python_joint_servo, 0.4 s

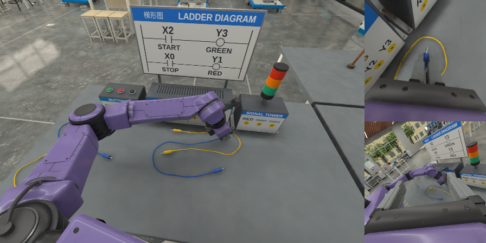R joints 145 119 75 132 130 73 -38, 341 -272 1168, 42 91 -7, 84 -42 -34, 94. L joints 78 31 99 101 48 80 -4, 539 -6 845, 30 -37 -88, -78 -63 -1, 11. Torso joints 641. Base. Head 20 48. Camera 124 26 1355, 63 22 -75, 33 -94 0
right.servo_j([2.524, 2.071, 1.312, 2.309, 2.268, 1.269, -0.661])
right.gripper.move(0.094)
left.servo_j([1.358, 0.545, 1.734, 1.767, 0.840, 1.404, -0.068])
left.gripper.move(0.011)
torso.move(0.641)
base.move(0.000, 0.000, 0.000)
head.move(0.341, 0.845)

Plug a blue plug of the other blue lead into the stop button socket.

right.servo_j([2.526, 2.066, 1.315, 2.307, 2.269, 1.268, -0.655])
left.servo_j([1.460, 0.733, 1.816, 1.952, 0.841, 1.587, 0.058])
left.gripper.move(0.000)
torso.move(0.639)
